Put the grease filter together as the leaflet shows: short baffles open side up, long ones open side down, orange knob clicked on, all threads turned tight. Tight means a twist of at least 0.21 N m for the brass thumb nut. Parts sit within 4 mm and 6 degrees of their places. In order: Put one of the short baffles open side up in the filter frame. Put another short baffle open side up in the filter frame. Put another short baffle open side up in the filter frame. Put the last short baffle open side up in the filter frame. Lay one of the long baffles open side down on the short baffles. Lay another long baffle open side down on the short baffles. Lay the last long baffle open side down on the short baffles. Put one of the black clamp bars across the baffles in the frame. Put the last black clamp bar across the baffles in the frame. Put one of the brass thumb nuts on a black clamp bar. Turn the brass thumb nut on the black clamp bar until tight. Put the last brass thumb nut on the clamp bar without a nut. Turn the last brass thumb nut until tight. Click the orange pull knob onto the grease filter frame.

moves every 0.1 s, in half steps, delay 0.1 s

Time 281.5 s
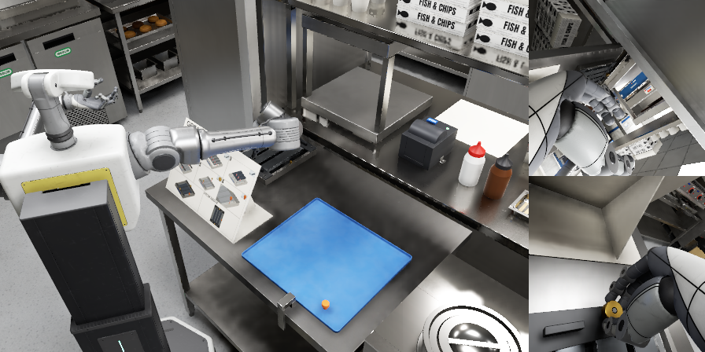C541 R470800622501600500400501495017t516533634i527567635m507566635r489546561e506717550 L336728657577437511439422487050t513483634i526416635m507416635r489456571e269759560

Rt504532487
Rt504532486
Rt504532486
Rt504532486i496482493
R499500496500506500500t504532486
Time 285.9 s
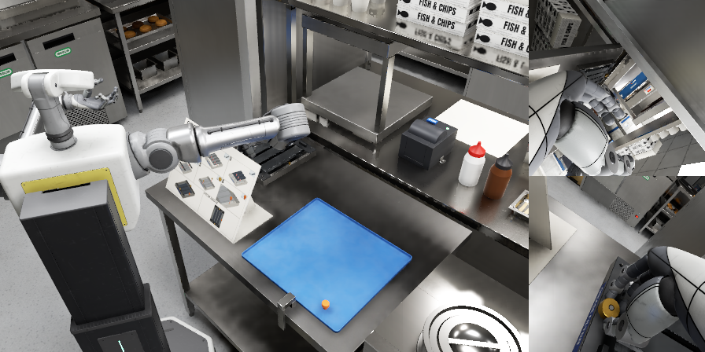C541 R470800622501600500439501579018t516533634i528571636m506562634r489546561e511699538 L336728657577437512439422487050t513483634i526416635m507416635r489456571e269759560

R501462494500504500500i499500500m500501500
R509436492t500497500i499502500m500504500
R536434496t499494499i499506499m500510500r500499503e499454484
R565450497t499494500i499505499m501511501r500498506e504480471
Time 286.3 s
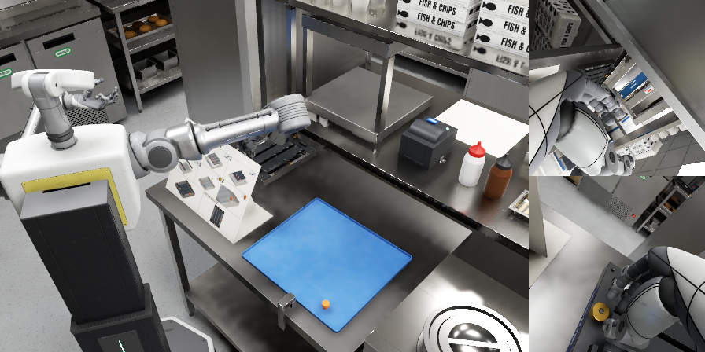C541 R471791622501600500440501580022t515531634i527573636m506565633r489546561e510691538 L336728657577437511439422487050t513483634i526416635m507416635r489456571e269759560

R587476484500498500500m501508501r500497507e510508459
R590494461500496500500i499500500m501504501r500499506
R573500429m500502501r500500505
R554498405r500500503
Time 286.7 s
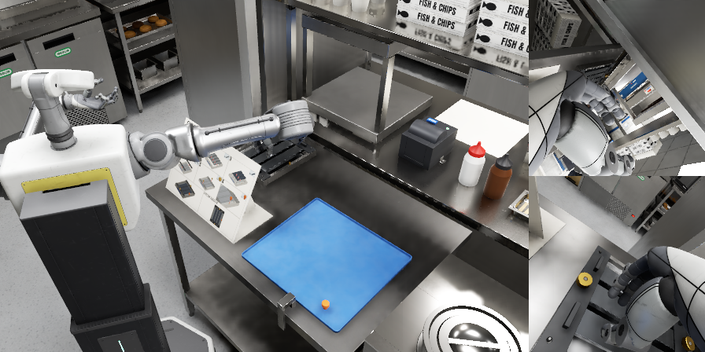C541 R489787617500600500438501579034t514526634i526577635m507575635r489543569e512690528 L336728657577438512439422487050t513483634i526416635m507416635r489456571e269758560

R540494391e509526388
R534494389e504542372
R534496389500502500500e494546375
R532498391e483548379
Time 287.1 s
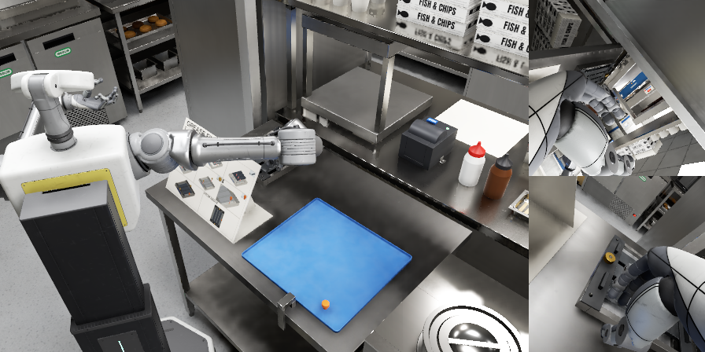C541 R497786595501600500439500579035t514525634i525576635m507576635r489543571e514695504 L336728657577437511439422486050t513483634i526416635m507416635r489456571e269759560

R532498389e473560381
R530498389498502500500e464562387
R530498389e452568389
R529500388e446568401
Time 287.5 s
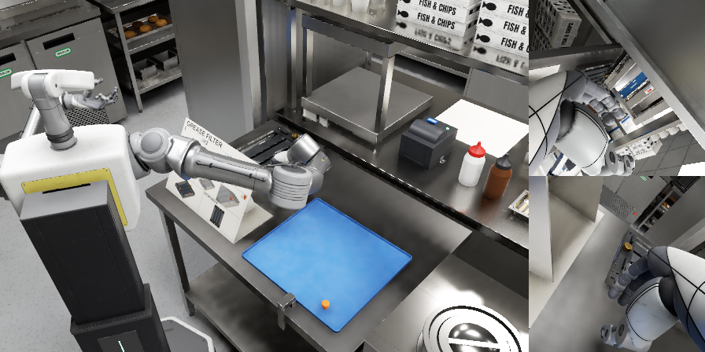C541 R504785571501600501440500580035t514525634i525576635m507576635r489543571e508707477 L336728657577437511439422487050t513483634i526416635m507416635r489456571e269758560

R530500389498502500500e441568412
R530500389e434568420
R528500390498502500500e433568432
R528500390e433566445
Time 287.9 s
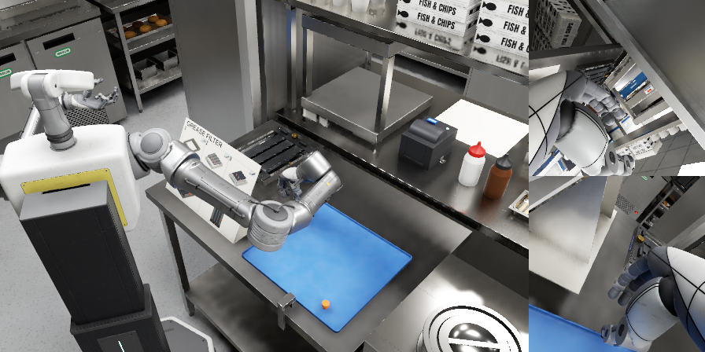C541 R511785548501600501441500581035t514526634i525576635m507576635r489543571e494721456 L336727657577437511439422487050t513483634i526416635m507416635r489456571e269758560

R528500390498502500500e434564457
R526502390e436562467
R524502389498502500500e442558475
R524502389496504501500e448554484
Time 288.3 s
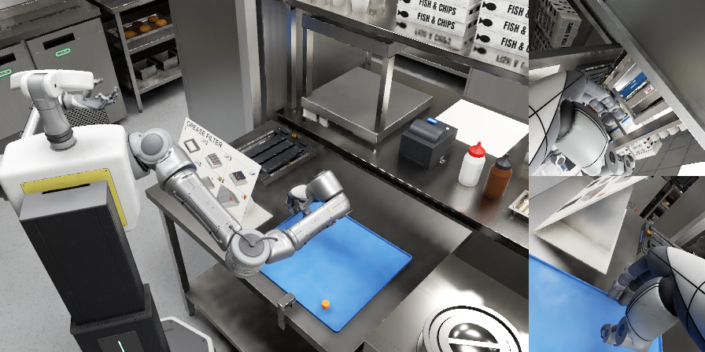C541 R517785525501600501442500581035t514526634i525576635m507576635r489543571e479735445 L336728657577437512439422487050t513483634i526416635m507416635r489456571e269758560

R523504387e455544489
R522506389498504502500e464516483
R520506390e472490473
R517504388498504500500e475478470
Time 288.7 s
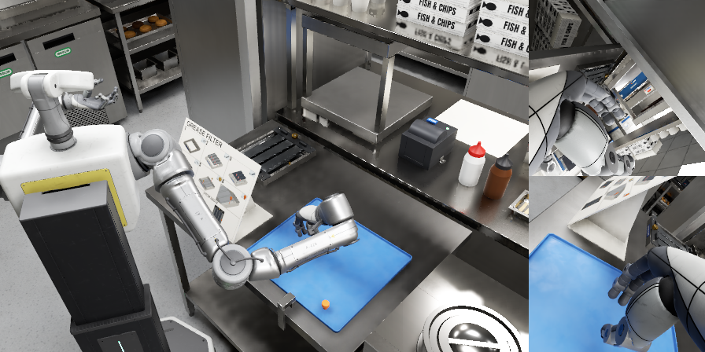C541 R523785501501600501444499583035t514526634i525576635m507576635r489543571e469743441 L336728657577437512439422487050t513483634i526416635m507416635r489456571e269758560

R515506386498504500500e478476472
R515506388498504500500e483476477
R515508388498506500500e488478480
R516510390498506500500e493478485
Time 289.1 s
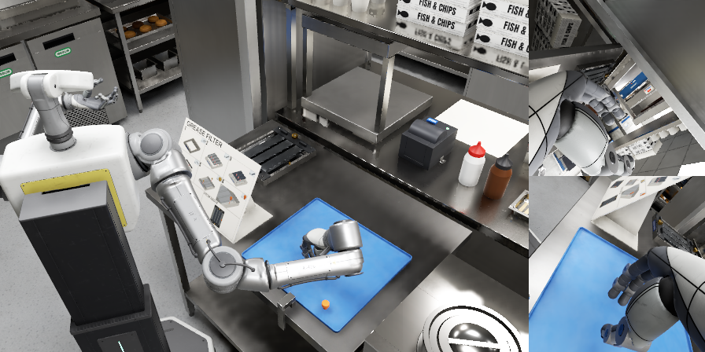C541 R527786477501600501447500585035t514526634i525576635m507576635r489543571e464738435 L336728657577437512439422487050t513483634i526416635m507416635r489456571e269758560

R513518399498506500500e498484492
R513526416
R510536441498504500500
R507538464498506500500
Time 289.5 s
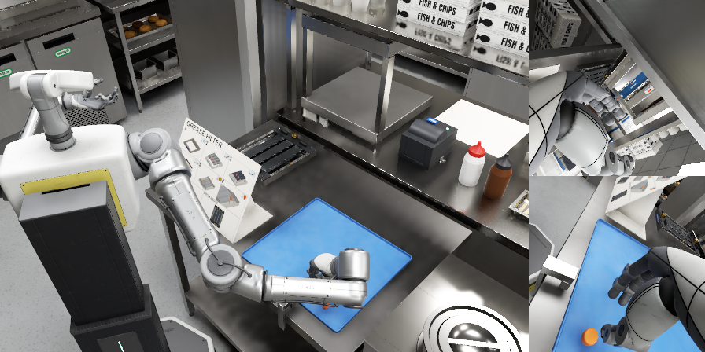C541 R530790457500600501450500587035t514526634i525576635m507576635r489543571e464734433 L336727657577437512439422487050t513483634i526416635m507416635r489456571e269758560

R501526484
hold
hold
hold
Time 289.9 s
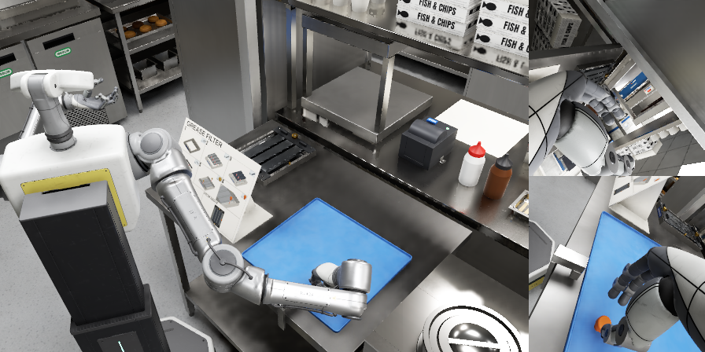C541 R531794454500600500452500588035t514526634i525576635m507576635r489543571e465735434 L336728657577437512439422487050t513483634i526416635m507416635r489456571e269758560

hold
hold
R500500500
R498502500
hold
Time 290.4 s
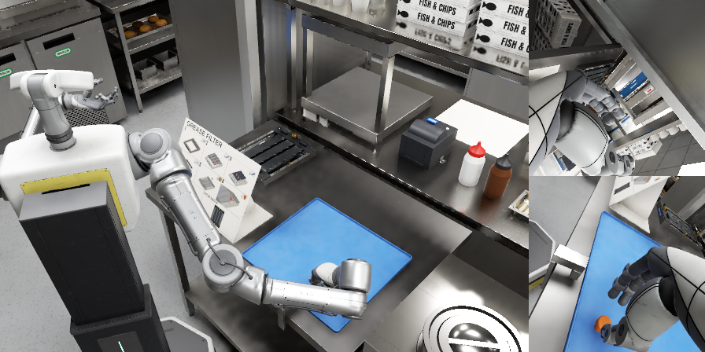C541 R531795455500600500452500588035t514526634i525576635m507576635r489543571e465735434 L336728657577437512439422487050t513483634i526416635m507416635r489456571e269758560

hold
R502500498
R508510500500498500500
R515522503500496500500
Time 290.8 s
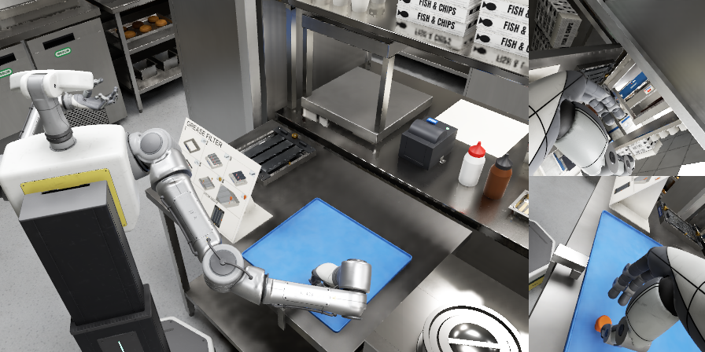C541 R531795455500600500452500588035t514526634i525576635m507576635r489543571e465736434 L336728657577437512439422487050t513483634i526416635m507416635r489456571e269758560

R511526502
R502526500
R498522498
R497518496
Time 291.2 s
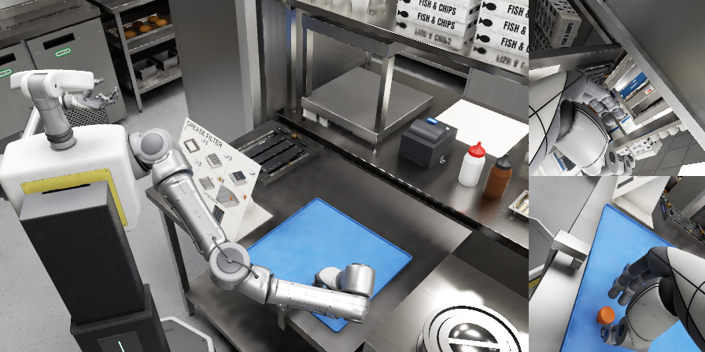C541 R533801455500600500451500587035t514526634i525576635m507576635r489543571e468737437 L336728657577437512439422487050t513483634i526416635m507416635r489456571e269758560

R499516496
R500514498
R500508500
hold
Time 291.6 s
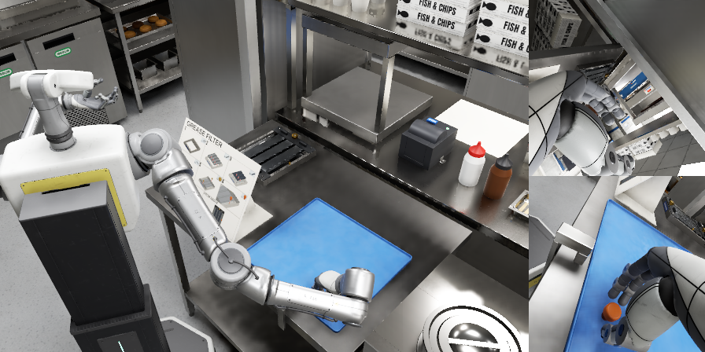C541 R533805455500600500451500587035t514526634i525576635m507576635r489543571e468739438 L336728657577437512439422487050t513483634i526416635m507416635r489456571e269758560

R498500498
hold
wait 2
Rt500503500i500497500m500497500
R500500498t501506500i500493500m500493500
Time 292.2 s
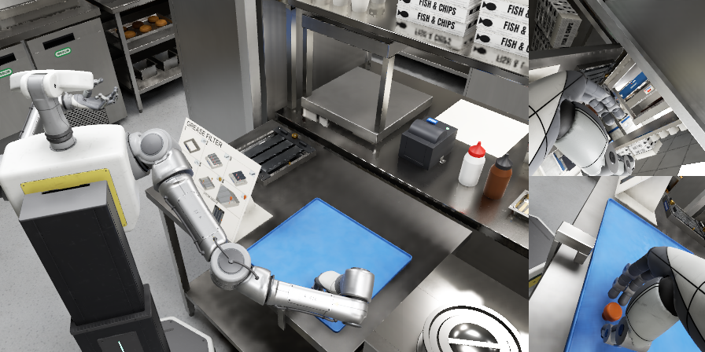C541 R533805455500600500451500587035t514526634i525576635m507576635r489543571e468739438 L336728657577437512439422487050t513483634i526416635m507416635r489456571e269758560

Rt501509500i500490500m500490500
Rt502510501i500489500m500490500
Rt500503499i500498499m500498499
Rt501510497i499496498m500496498r500500498
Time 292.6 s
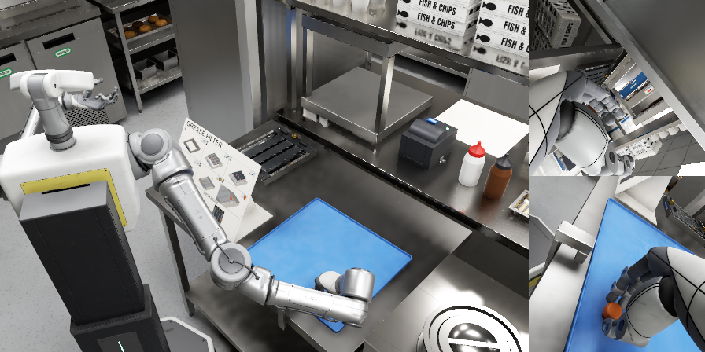C541 R533805455500600500451500587018t516533634i526567636m507567636r489543571e468739438 L336728657577437512439422487050t513483634i526416635m507416635r489456571e269758560

Rt502518493i499493497m500493496r500500497
Rt501519493i499491497m500492496r500500497
Rt501518494i498489497m499490496r500500497
R498494498t501517494r500500497
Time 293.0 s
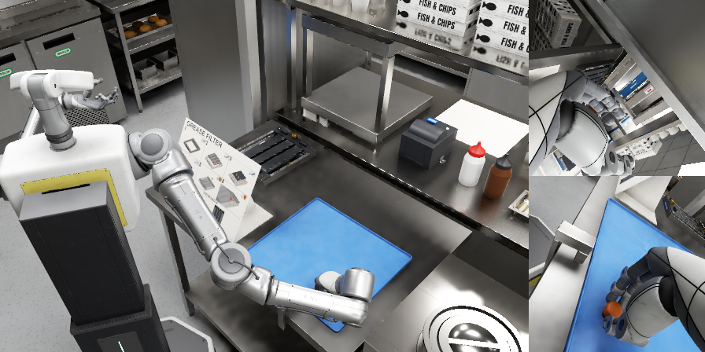C541 R533805455500600500451500587015t516536633i526567635m507566635r489543568e468739438 L336728657577437512439422487050t513483634i526416635m507416635r489456571e269758560

R496466503t501517494r500500497
R497438513t501518494r500501497e493484485
R496428540t501518494m500492496r500501497e491488488
R496432568t501518494r500501497e499492494
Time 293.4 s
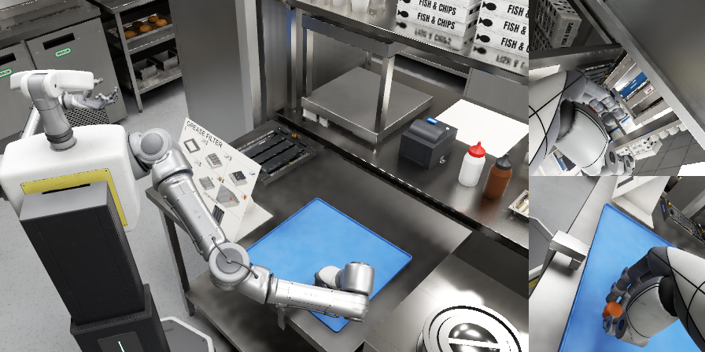C541 R533798457500600500451501587015t516535633i525567635m506565635r489544564e467737436 L336728657577437512439422487050t513483634i526416635m507416635r489456571e269758560

R497448591502498500500t501518494e507500505
R497468603t501518494m500492497r500501498e515510515
R498482609502498502500t501518494e521518524
R498488609502496502500t501518494r499502499e527520531
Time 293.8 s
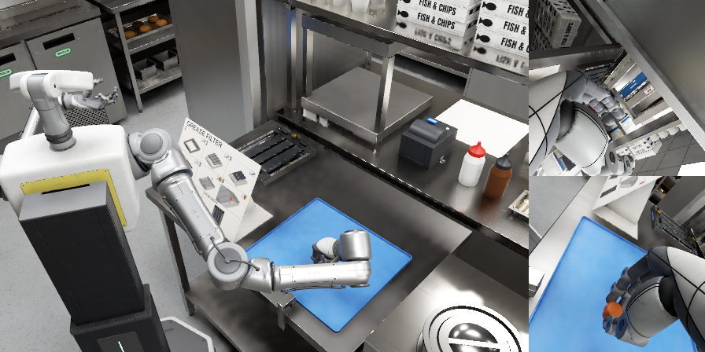C541 R533787475501600499450501586015t516535633i525567635m506566634r489545561e468737437 L336728657577437512439422487050t513483634i526416635m507416635r489456571e269758560

R498490609502494500500t500518494e534518536
R498488609500494500500t500518494e537516539
R500482608502490500500t500518494e544512546
R504476605502486500500t500518494e552504552
